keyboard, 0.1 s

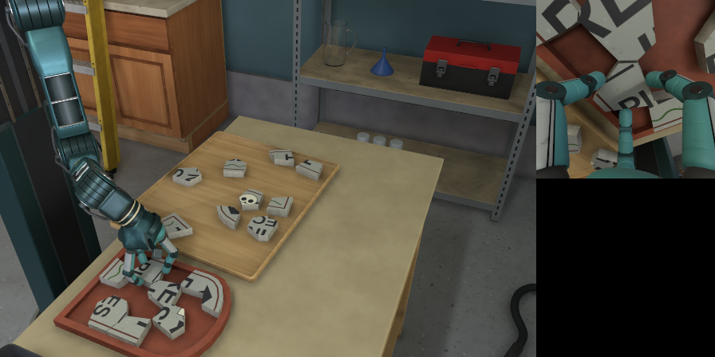R -284 862 847, 0 100 1, -100 0 -4, 56, tips 0 -36 153, 31 18 153, -31 18 152. Base. Camera 899, -1 59 81, 100 2 0

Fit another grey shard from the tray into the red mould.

> a2 r15 w6 z9 thumb 0 -4 0 index 3 2 0 middle -3 2 0
